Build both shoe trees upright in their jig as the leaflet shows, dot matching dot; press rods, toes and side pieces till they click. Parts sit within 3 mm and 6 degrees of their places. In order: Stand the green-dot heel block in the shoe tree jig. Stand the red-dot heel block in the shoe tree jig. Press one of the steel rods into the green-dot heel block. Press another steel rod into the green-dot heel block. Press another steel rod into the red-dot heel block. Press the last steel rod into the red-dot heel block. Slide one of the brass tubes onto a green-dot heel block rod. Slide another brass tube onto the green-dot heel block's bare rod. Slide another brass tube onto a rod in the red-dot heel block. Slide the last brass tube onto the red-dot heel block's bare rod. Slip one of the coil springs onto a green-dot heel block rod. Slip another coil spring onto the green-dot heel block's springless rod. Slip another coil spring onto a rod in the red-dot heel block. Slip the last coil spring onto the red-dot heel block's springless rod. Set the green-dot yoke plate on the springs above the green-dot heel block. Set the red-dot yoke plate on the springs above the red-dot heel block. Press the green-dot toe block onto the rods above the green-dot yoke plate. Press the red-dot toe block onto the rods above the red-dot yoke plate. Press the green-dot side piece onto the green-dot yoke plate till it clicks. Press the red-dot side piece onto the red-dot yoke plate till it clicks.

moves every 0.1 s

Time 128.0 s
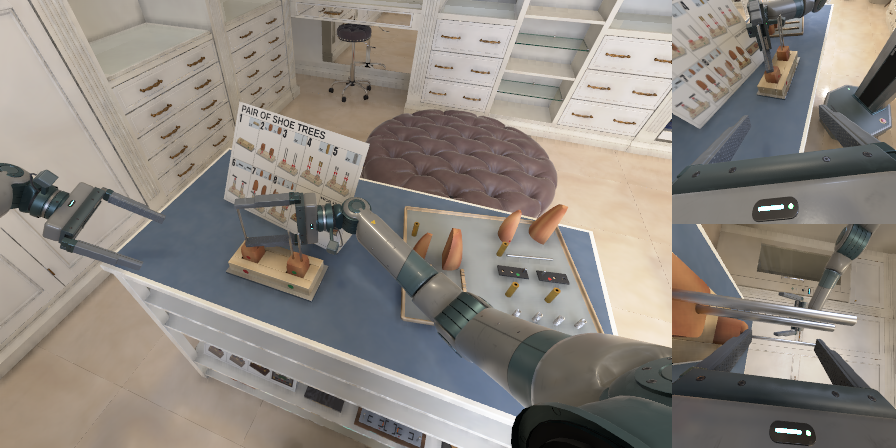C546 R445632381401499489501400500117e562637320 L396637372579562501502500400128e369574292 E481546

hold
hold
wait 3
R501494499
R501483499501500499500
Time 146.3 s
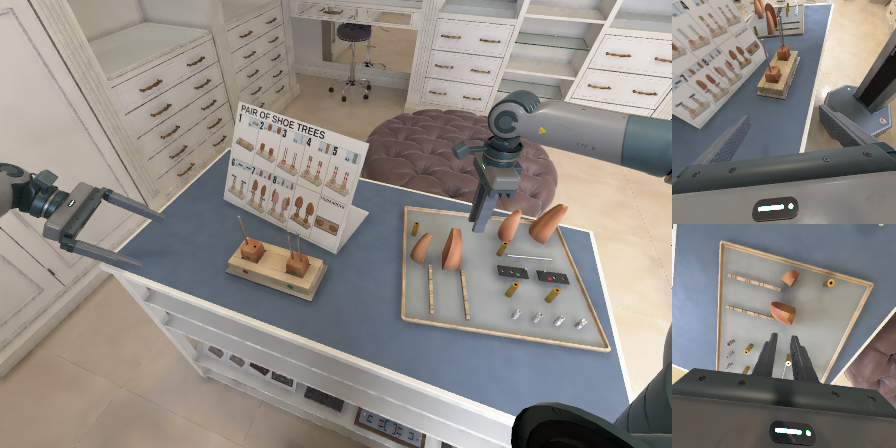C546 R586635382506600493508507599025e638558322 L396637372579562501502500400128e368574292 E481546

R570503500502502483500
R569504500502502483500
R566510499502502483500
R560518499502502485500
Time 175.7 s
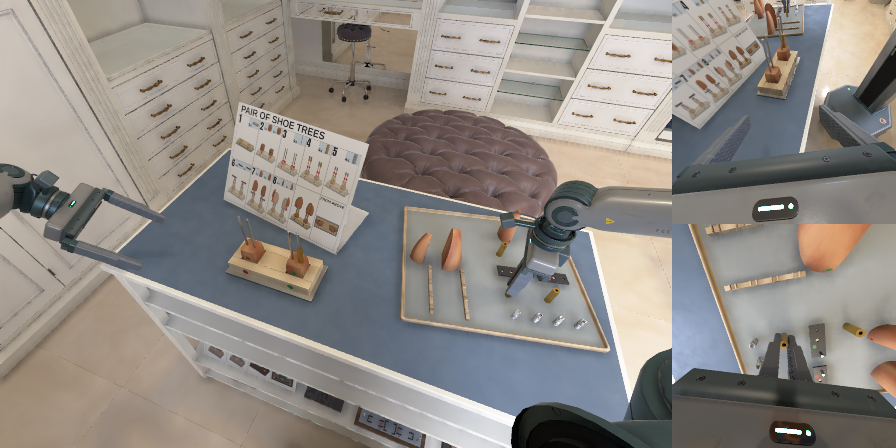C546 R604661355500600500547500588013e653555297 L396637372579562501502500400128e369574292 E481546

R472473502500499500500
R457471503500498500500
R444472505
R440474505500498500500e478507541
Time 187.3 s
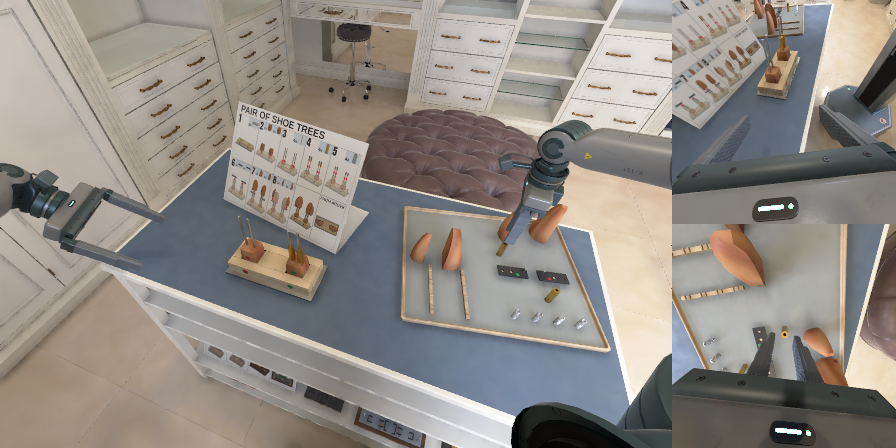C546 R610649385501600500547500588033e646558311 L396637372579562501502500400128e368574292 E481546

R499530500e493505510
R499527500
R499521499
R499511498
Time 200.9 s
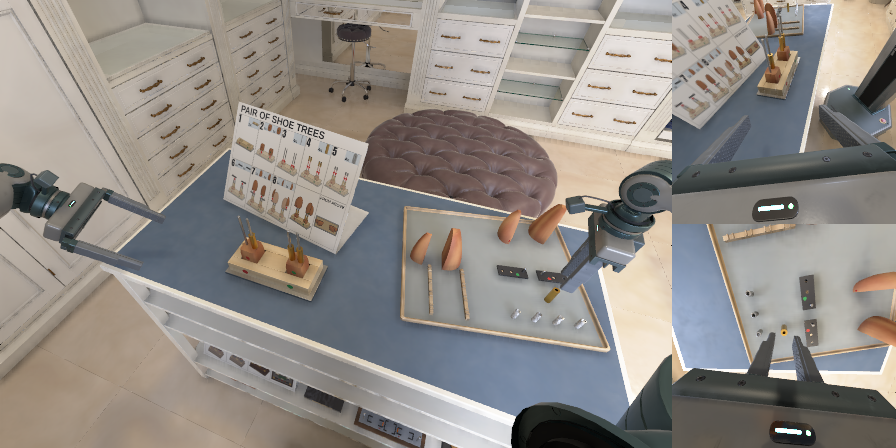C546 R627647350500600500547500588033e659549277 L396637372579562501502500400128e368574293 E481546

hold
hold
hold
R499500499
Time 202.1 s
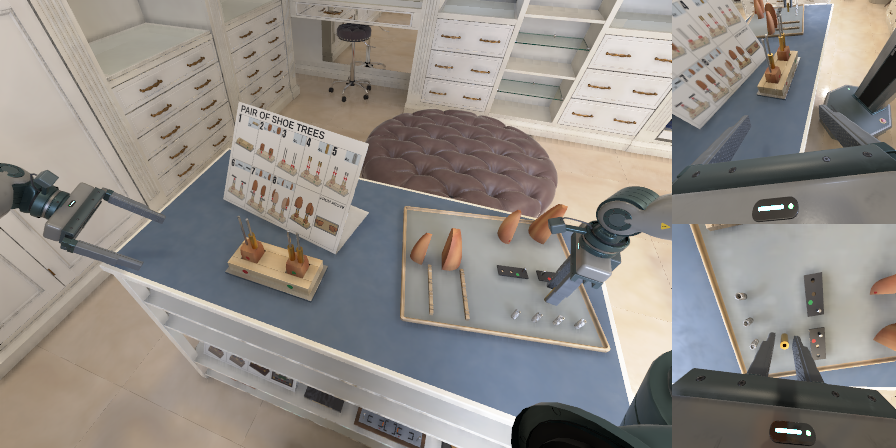C546 R626661350500600500547500588033e658551283 L396637372579562501502500400128e368574292 E481546

hold
R499499499
R499499499500500500474
hold
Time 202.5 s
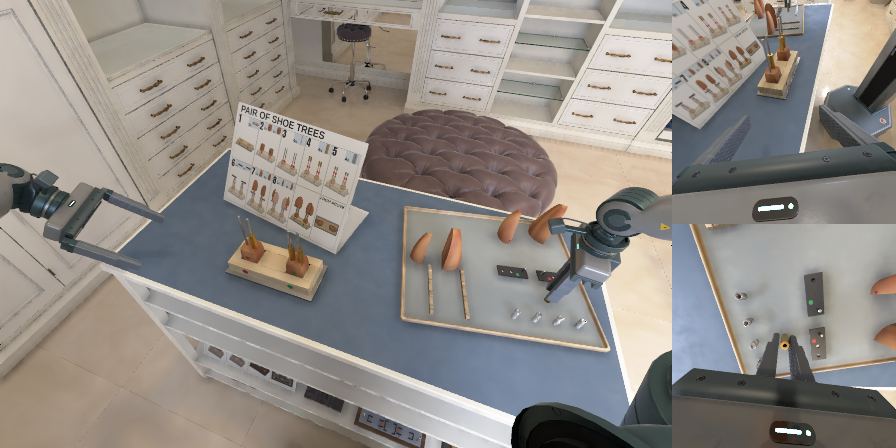C546 R626661351500600500547500588013e658551284 L396637372579562501502500400128e368574292 E481546

hold
hold
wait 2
R495490500
R488482501
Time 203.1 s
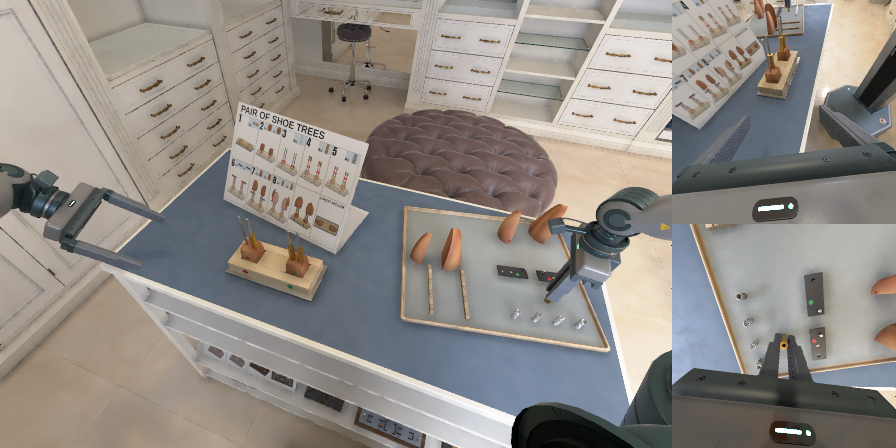C546 R625660351500600500547500588013e658551283 L396637372579562501502500400128e368574292 E481546

R473476503500499500500
R459475505
R447477508
R441480509500499500500
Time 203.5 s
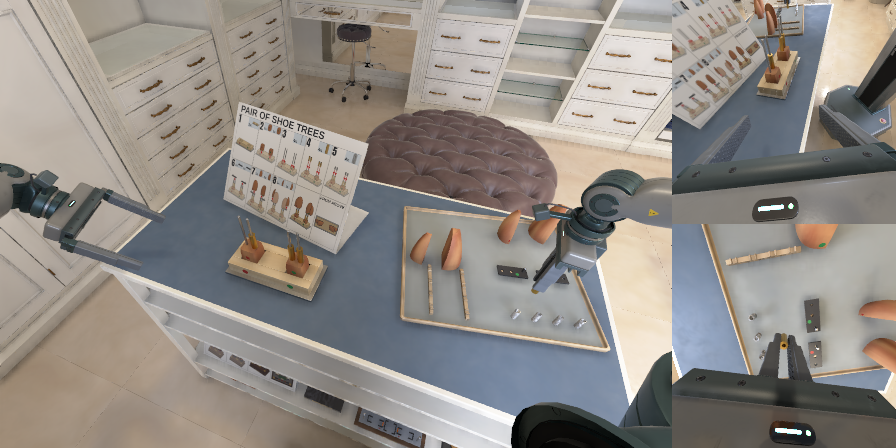C546 R613652353500600501546500589013e657551287 L396637373579562501502500400128e368574293 E481546

R439483509
R439483508500498500500
R439483507
R439483508e476506548
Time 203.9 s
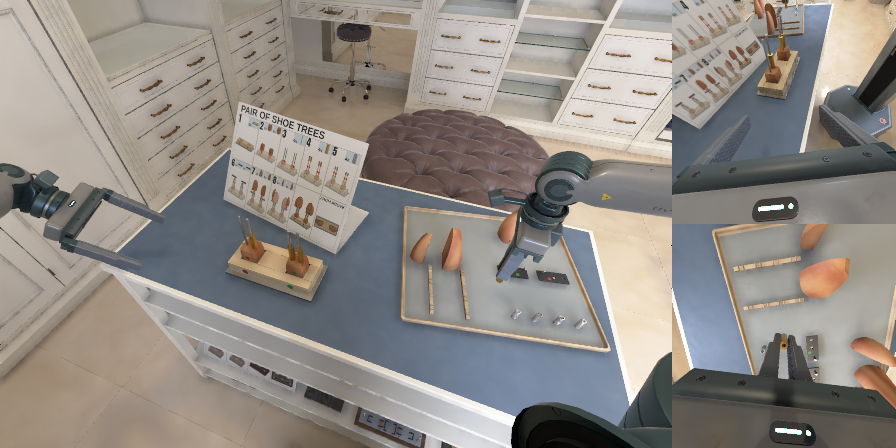C546 R591646356500600500545499589013e652555301 L396637372579562501502500400128e368574292 E481546

R438483508500499500500e472506549
R439483509e468506550
R439483508500498500500e464506550
R439483508
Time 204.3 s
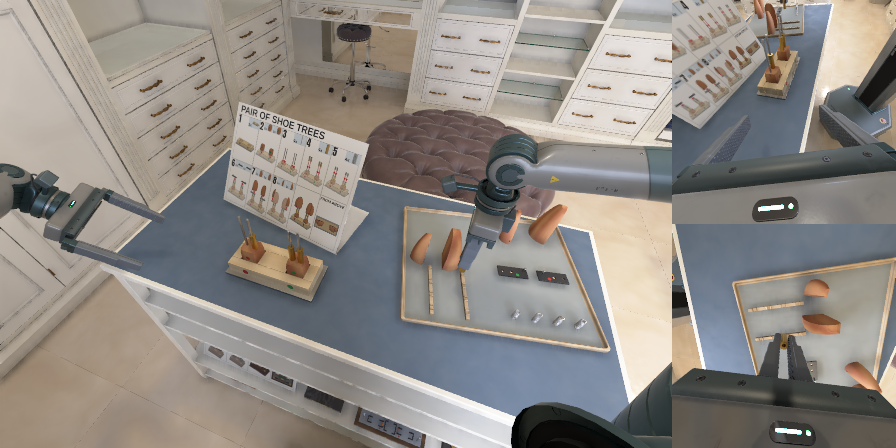C546 R569641360501600500544500590013e641557318 L396637372579562501502500400128e369574292 E481546

R439483508
R439483508500499501500
R439483508
R439483508e451498542
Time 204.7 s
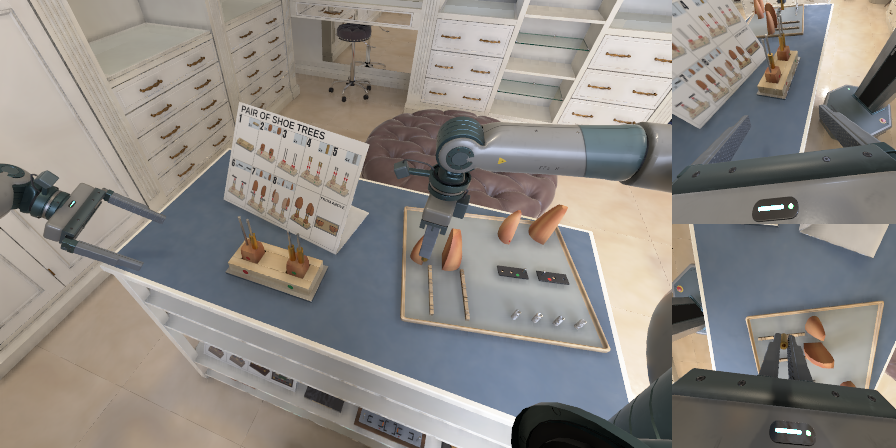C546 R547635363500600500542500591013e627559334 L396637372579562501502500400128e369574292 E481546

R439483508500498500500e446496541
R439483508e444496538
R439483508e444497534
R439483508501499501500e444495530
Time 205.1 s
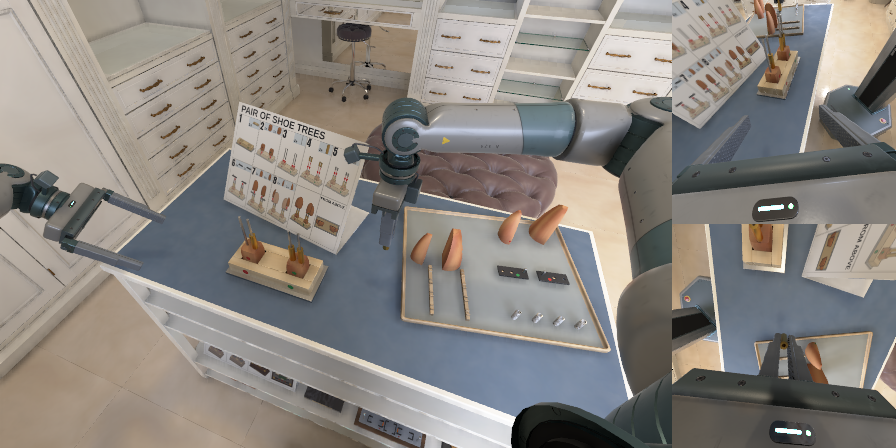C546 R525629367501600500541500591013e608557348 L396637372579562501502500400128e369574292 E481546

R440483508
R440483508501499501500
R440483508500499500500
R440483509500498500500
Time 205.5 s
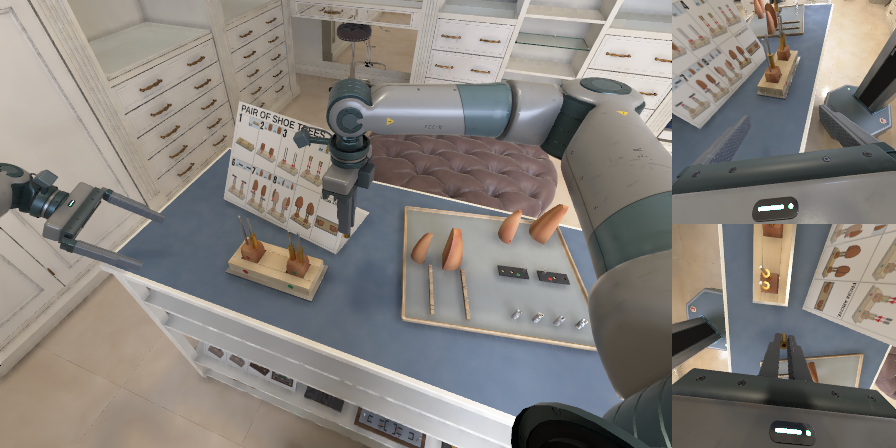C546 R503623371500600500540500592013e587554357 L397637372579562501502500400128e368574292 E481546

R439483509
R439484508501499501500
R440483508501499501500
R441483508
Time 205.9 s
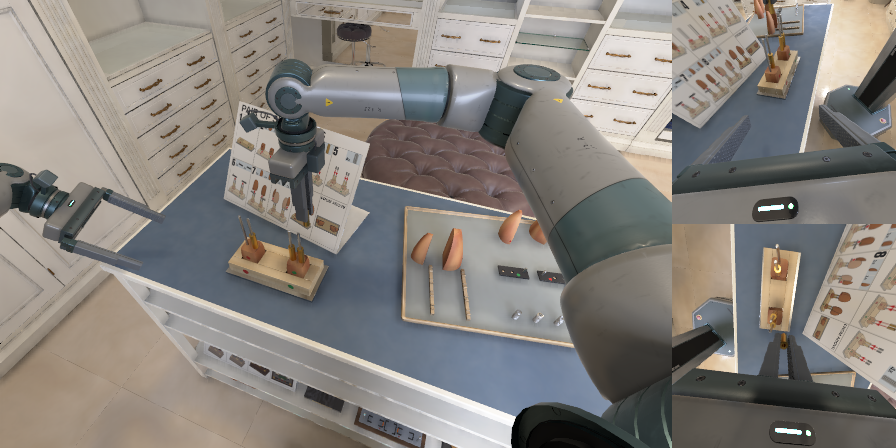C546 R481618374501600499538500592013e565552362 L397637372579562501502500400128e369574291 E481546

R441483508501499501500
R440484508501498501500
R440484509
R443487509
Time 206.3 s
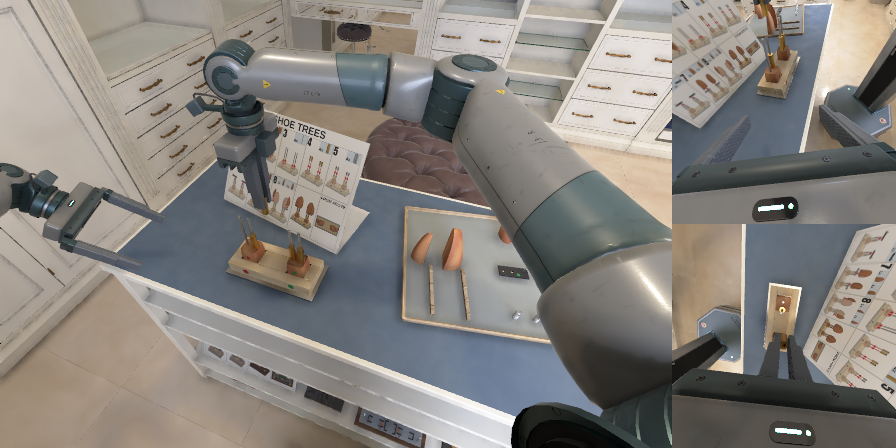C546 R459612378500600499537501593013e543549361 L397637372579562501502500400128e369574291 E481546

R455497507
R470509504
R486516502
R496516501
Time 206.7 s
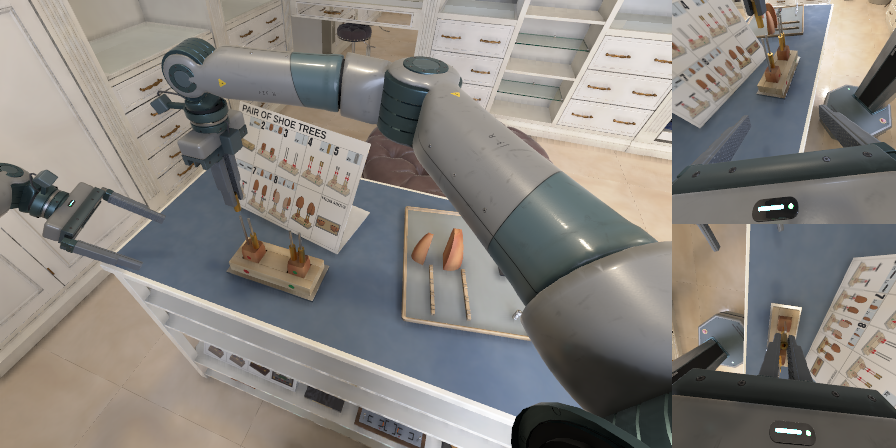C546 R446614380500600500537500593013e530549359 L397637372579562501502500400128e369574291 E481546

R501510500
R502505499500499500500
hold
hold
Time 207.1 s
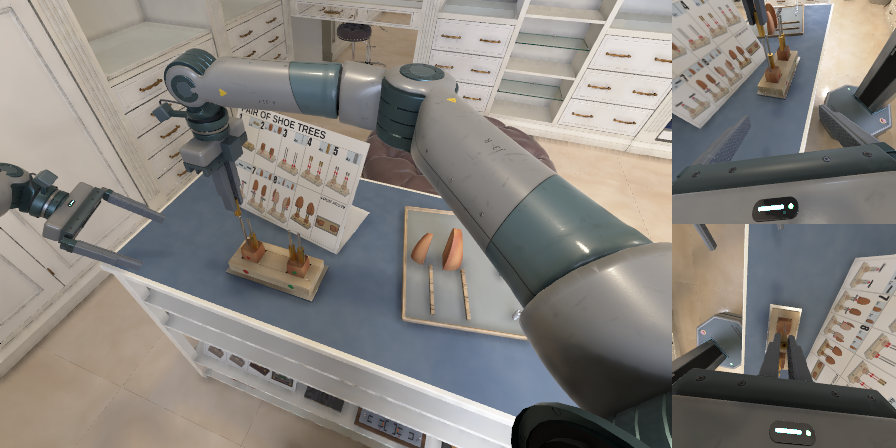C546 R446617380500600500536500593013e529551359 L397637372579562501502500400128e369574291 E481546

R501499499
hold
hold
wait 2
R503499499
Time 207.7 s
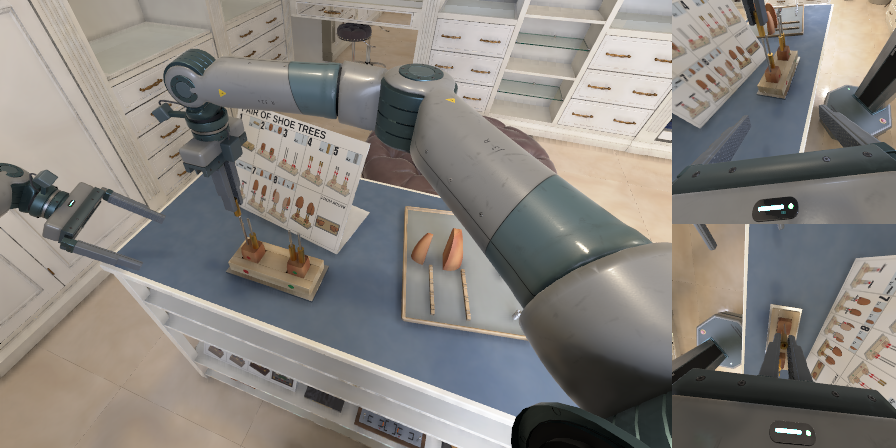C546 R446617380500600500536500593013e529551359 L397637372579562501502500400128e369574291 E481546

R504499499
hold
hold
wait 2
R501500500
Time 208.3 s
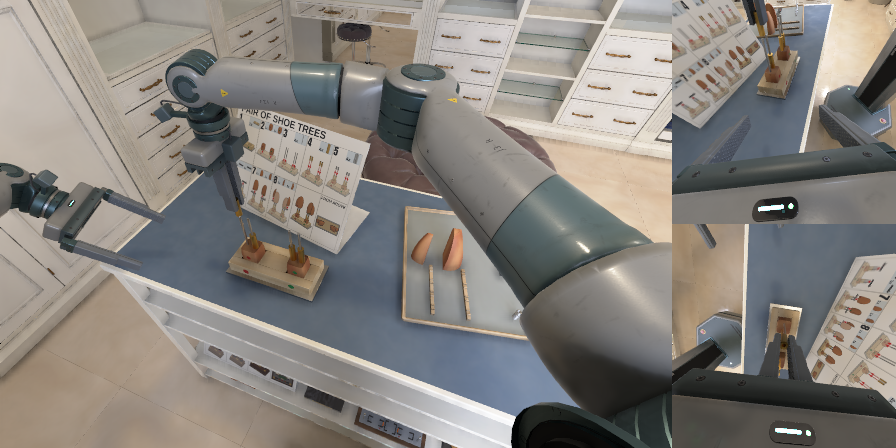C546 R446617380500600500536500593013e529551359 L397637372579562501502500400128e369574291 E481546

R501502501
R501504501
R501505501500500501500
R501505500
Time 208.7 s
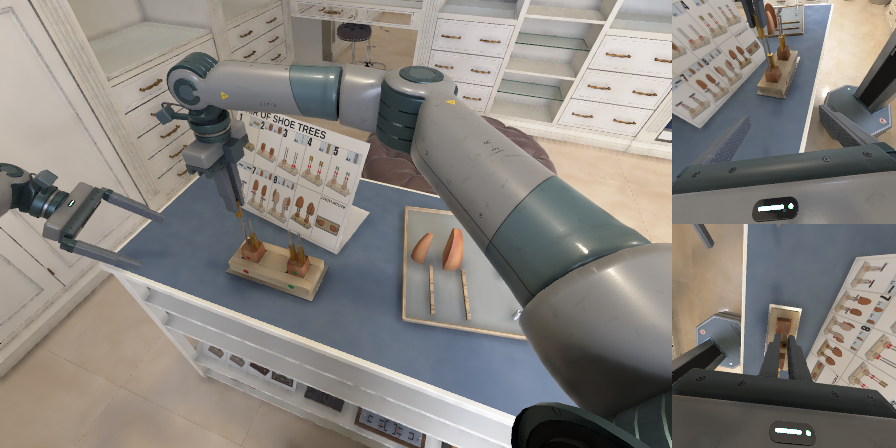C546 R446618381500600500536500593013e529552359 L397637372579562501502500400128e369574291 E481546

R502505500
R502503499
hold
R501500499
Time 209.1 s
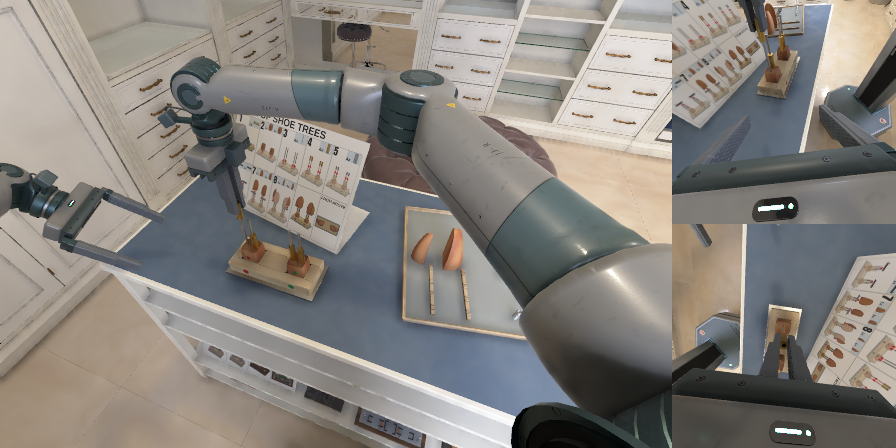C546 R446620381499600500536500593013e530553359 L397637372579562501502500400128e369574291 E481546

hold
hold
R502506499
R502514499
R502523499
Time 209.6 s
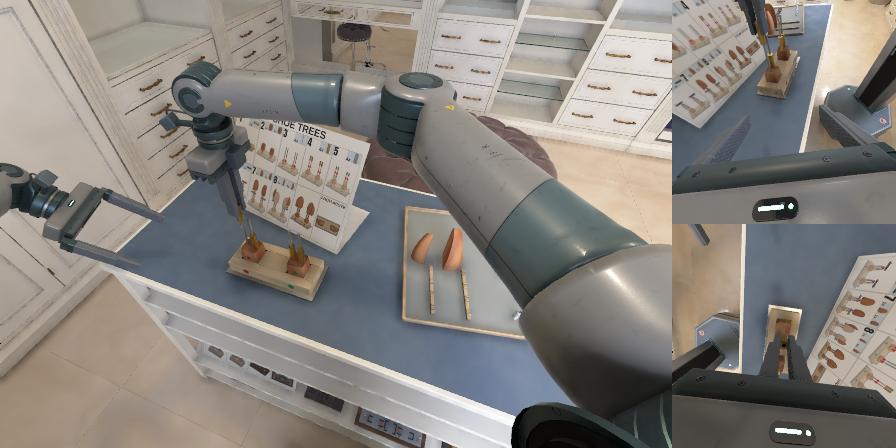C546 R446623381499600500536500593013e529554359 L397637372579562501502500400128e369574291 E481546

R501528499
R501531499
R501532499
R502530499
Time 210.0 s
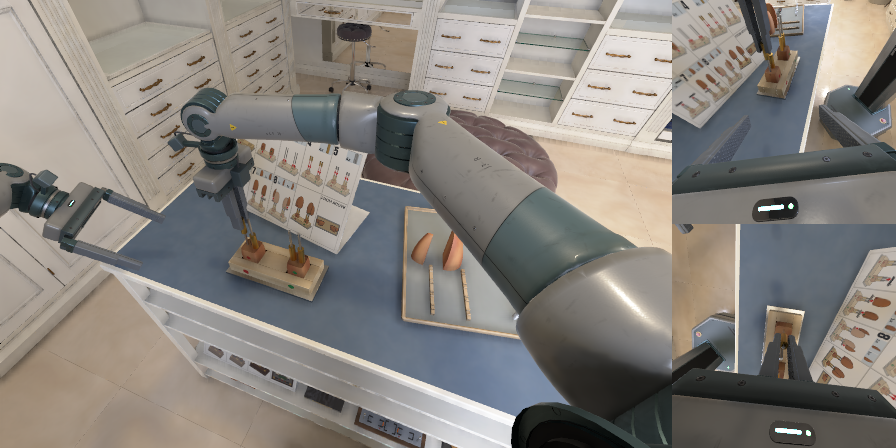C546 R446632381500600500536500593013e529561358 L397637372579562501502500400128e369574291 E481546

R502527499
R502521499
R501515499
R501508499
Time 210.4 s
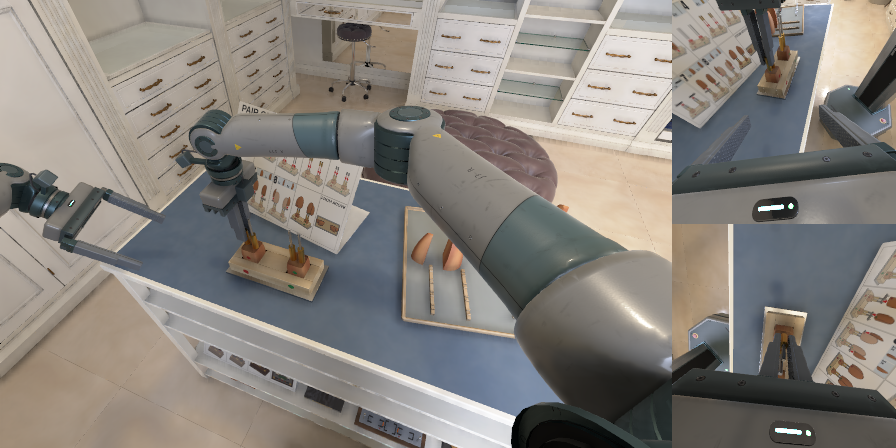C546 R446642381500600500536500593013e529566358 L397637372579562501502500400128e369574291 E481546

R502503499500500500512
R502499499
hold
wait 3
R501488500
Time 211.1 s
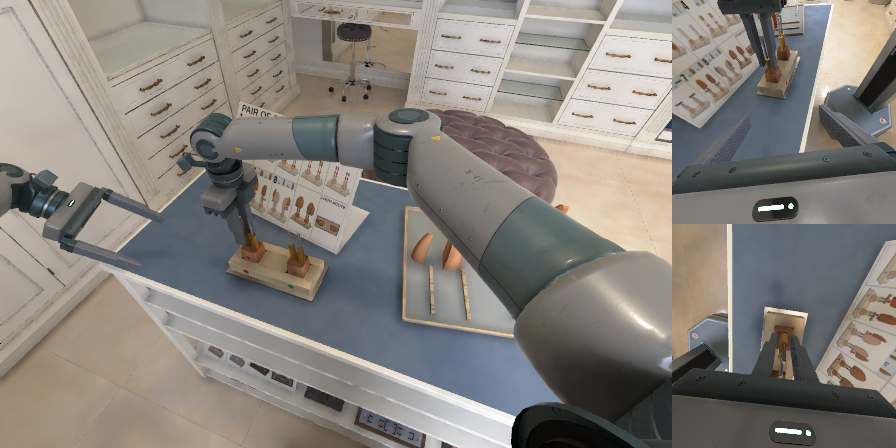C546 R446643381500600500536500593025e528566358 L397637372579562501502500400128e369574291 E481546

R501476499
R501459499
R503448498
R509440497
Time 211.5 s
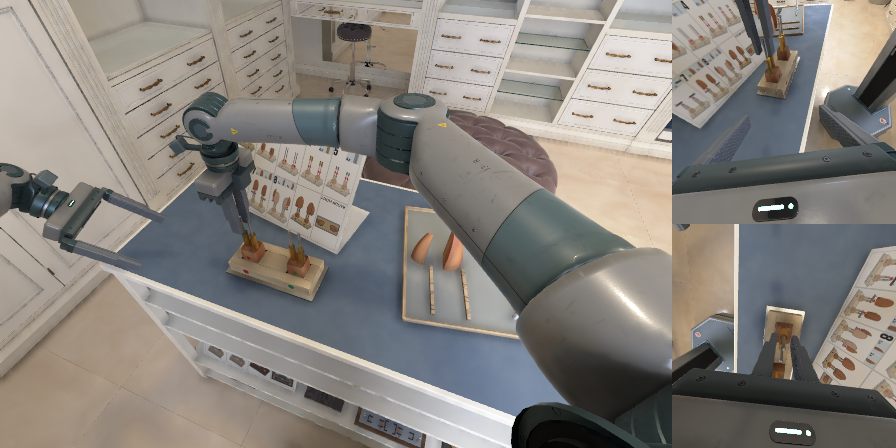C546 R446631381499600500536500593025e529559358 L397637372579562501502500400128e369574291 E481546

R518443495500501500500
R534459490
R550478487e549488508
R561496485499501499500e557497507
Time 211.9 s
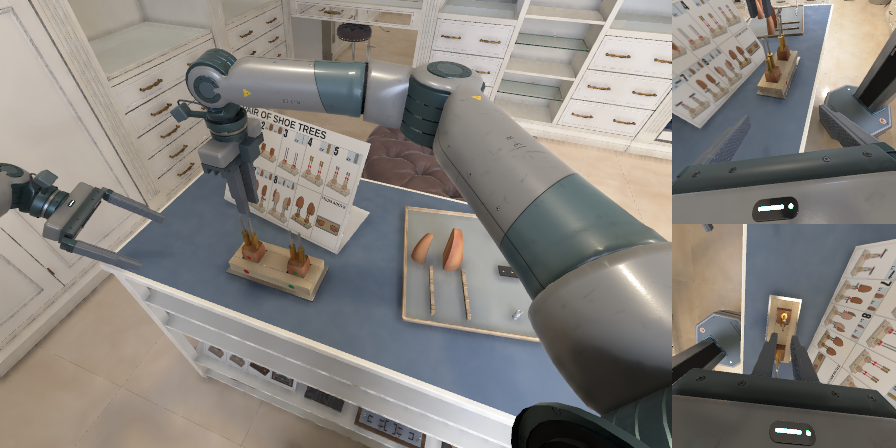C546 R456616378499600501537500593025e541551361 L397637372579562501502500400128e369574292 E481546

R564507484499502499500
R564513482
R563515482
R563515482499501500500
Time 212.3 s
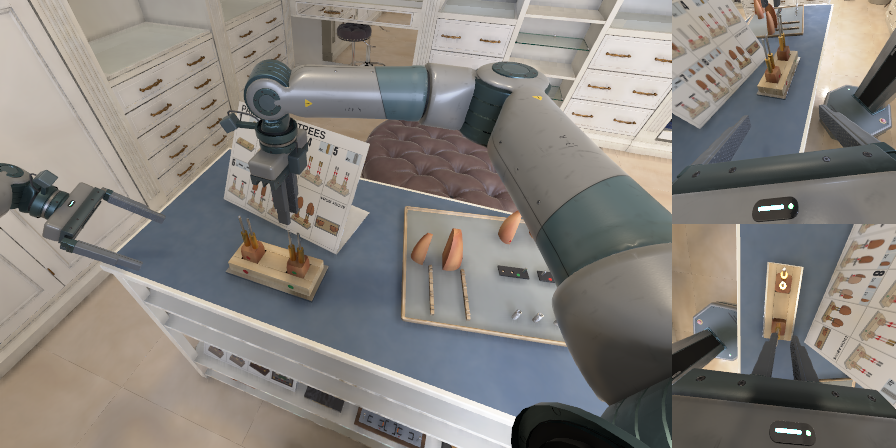C546 R478619372499600501538500592025e564552362 L397637372579562501502500400128e369574291 E481546

R563515483499502500505
R563515483
R563515482499501499500
R563515482499501499500
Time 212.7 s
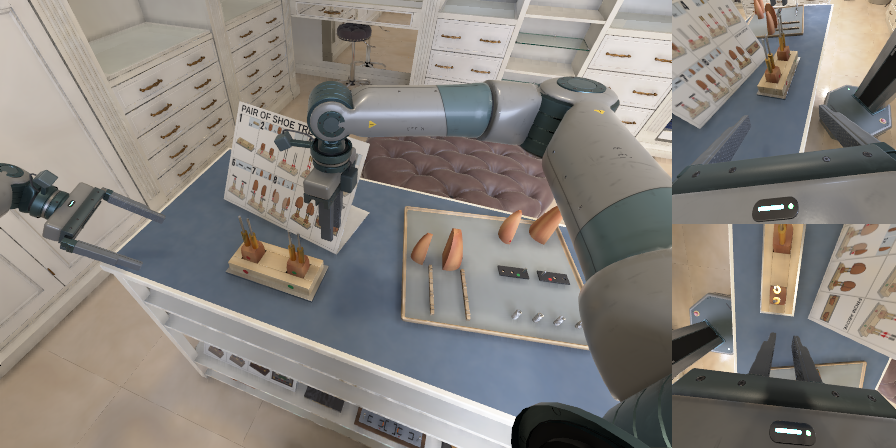C546 R501624366499600500540500592030e586556357 L397637372579562501502500400128e368574291 E481546

R562514483e556504479
R562514483499502499500
R562513483
R562513482
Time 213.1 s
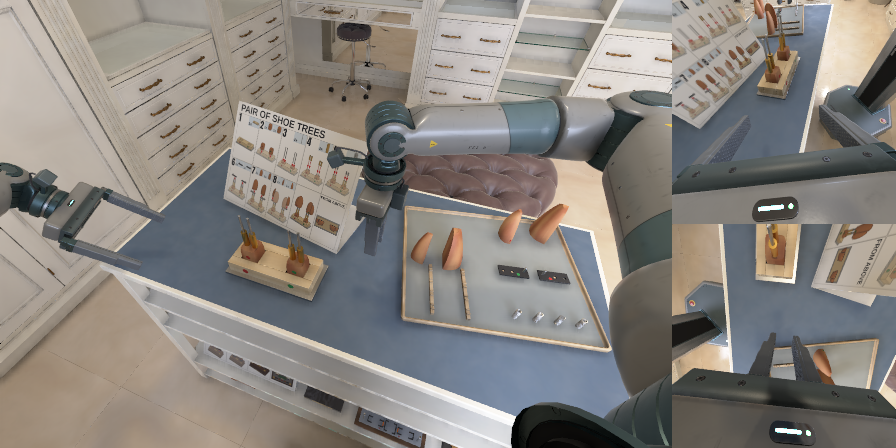C546 R520629361500600500541500591030e607557348 L397636372579562501502500400128e368574292 E481546

R562513483500501500500
R562514483500502500500
R562514483
R561513482e547497455
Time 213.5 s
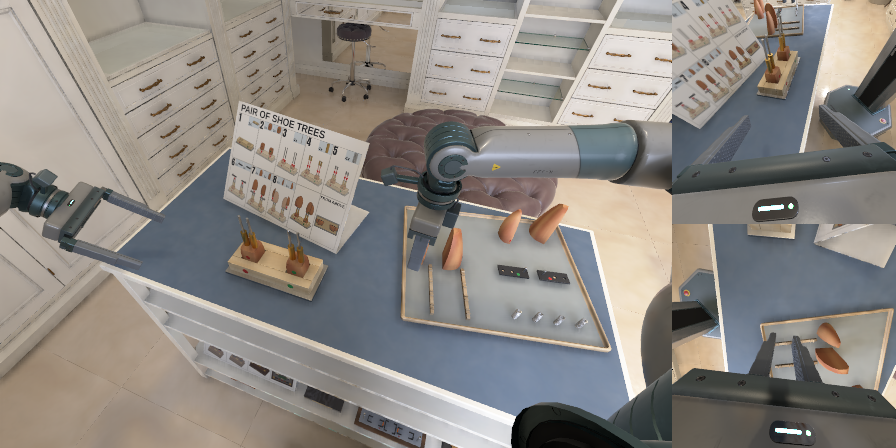C546 R545634354499600500543500590030e628558333 L396636372579562501502500400128e368574292 E481546

R561513483500501499500
R561513483500502499500
R562514483
R562514482
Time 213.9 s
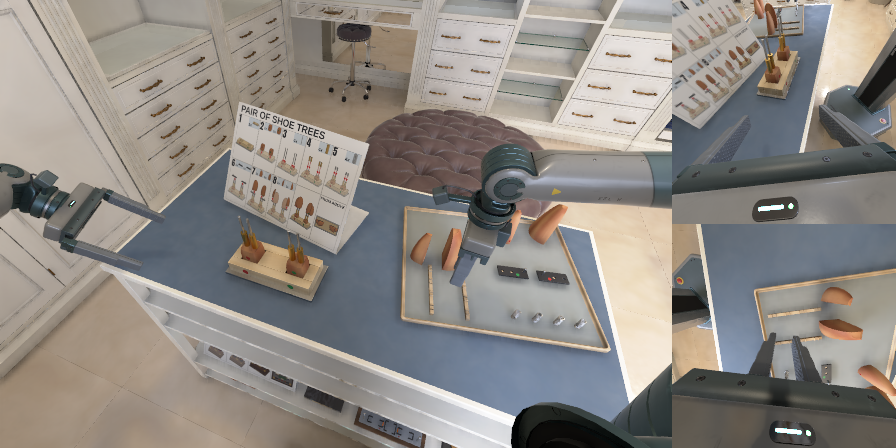C546 R567640349500600500545500590030e644557314 L396637372579562501502500400128e368574292 E481546

R562513482500501499500
R560513483
R557513484500502500500
R549511486
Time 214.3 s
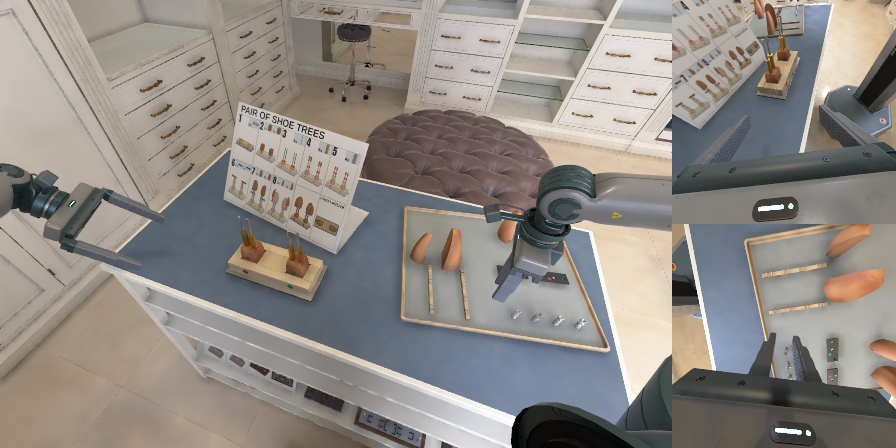C546 R589646343500600500546500589030e655553294 L396637372579562501502500400128e368574292 E481546

R539509489
R527509492
R518508494500501499500
R509506497
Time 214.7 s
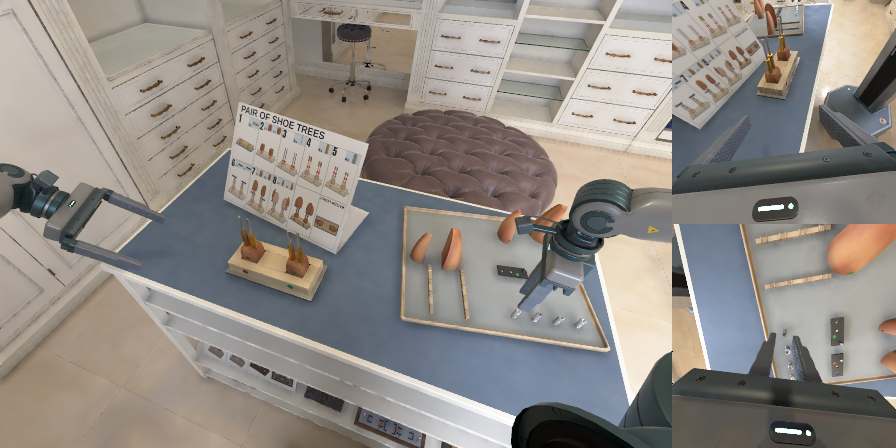C546 R601649340500600500547500588030e658551284 L396637373579562501502500400128e369574293 E481546

hold
hold
hold
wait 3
R498499498
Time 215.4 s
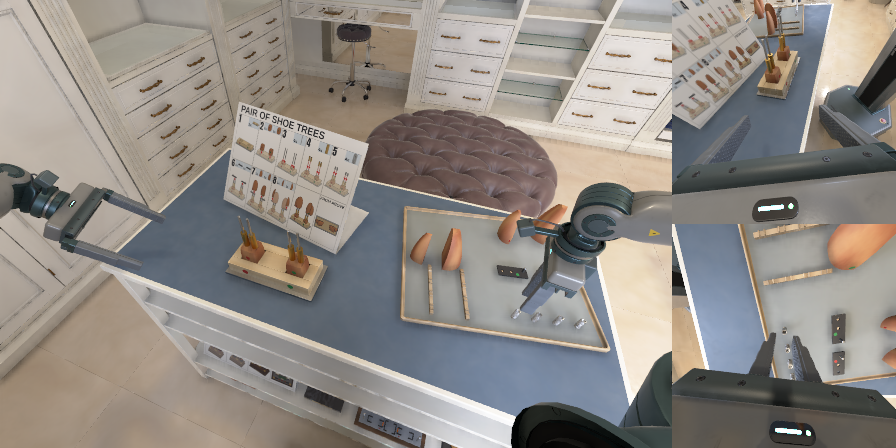C546 R602650340500600500547500588030e658550284 L396637372579562501502500400128e369574293 E481546

R497499498
hold
hold
hold
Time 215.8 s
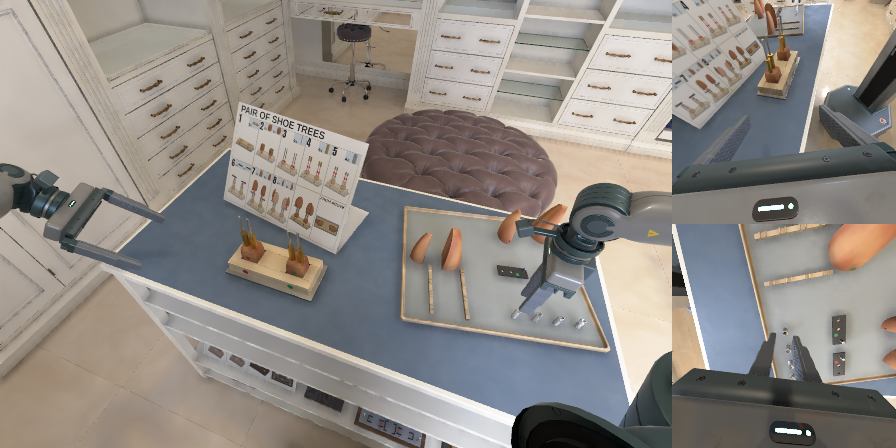C546 R601650339500600500547500588030e658551284 L396637372579562501502500400128e369574292 E481546

R499506500
R499515500
R499524500
R500528500
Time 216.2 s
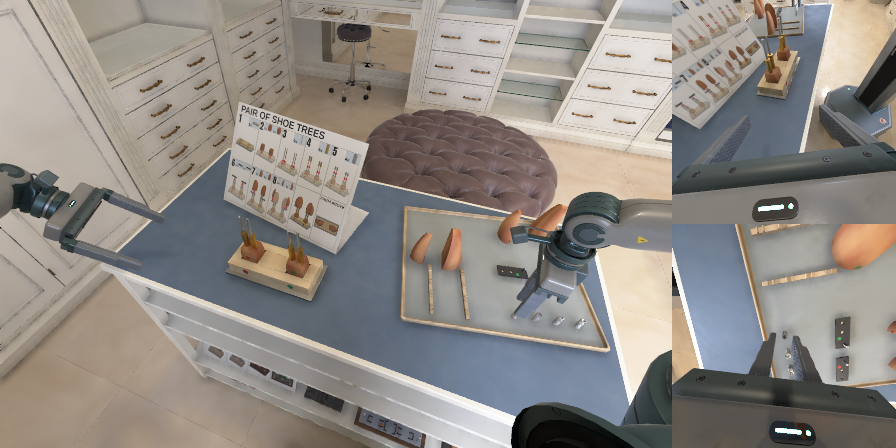C546 R601655340500600500547500588030e657552287 L396637373579562501502500400128e369574293 E481546

R500525500
R499519499
R500510498
R499504499
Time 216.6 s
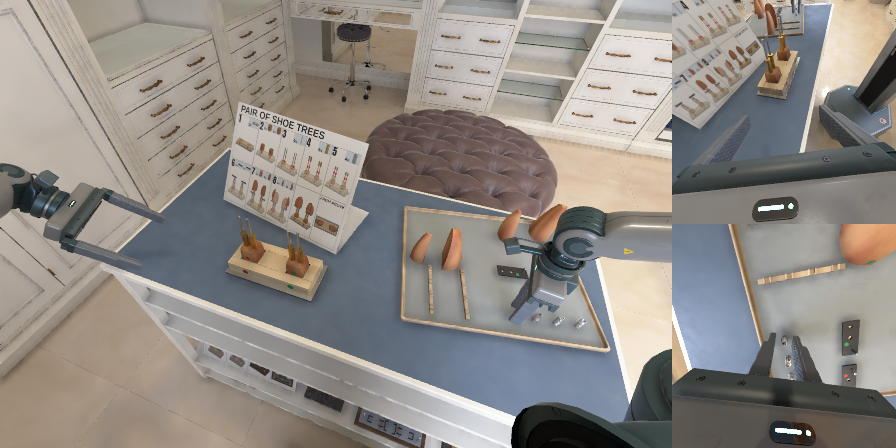C546 R601663340500600500547500588030e656553290 L396637372579562501502500400128e368574292 E481546

hold
R499499499
hold
R500499498500500500470
hold
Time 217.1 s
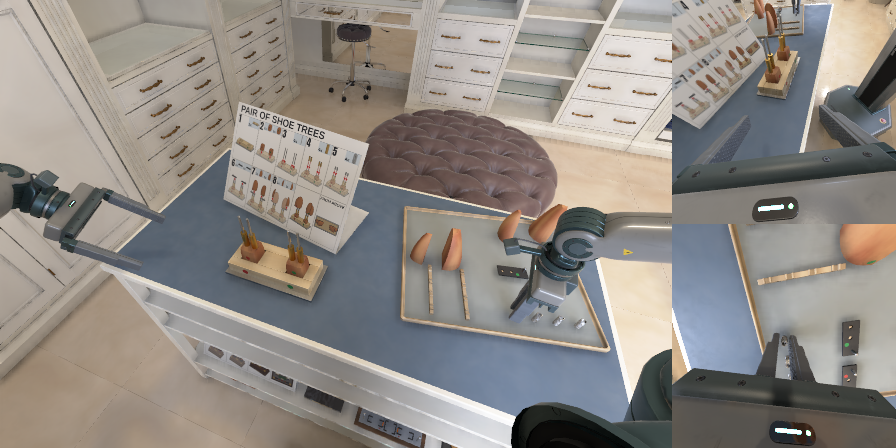C546 R601663340500600500547500588010e656553290 L396637372579562501502500400128e369574292 E481546

hold
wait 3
R499488499
R497478499
R484469502500499500500
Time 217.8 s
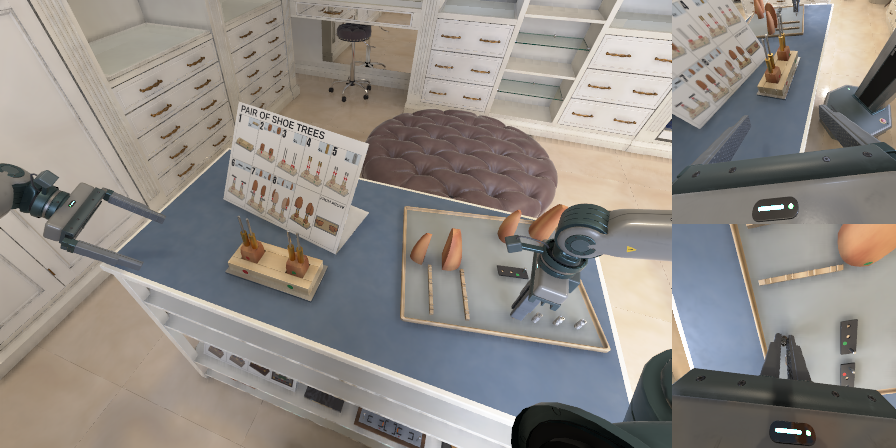C546 R601660340500600500547500588011e656553289 L396637372579562501502500400128e368574292 E481546

R470468506
R454471509500498500500
R446476512
R442479512500498500500e477511551
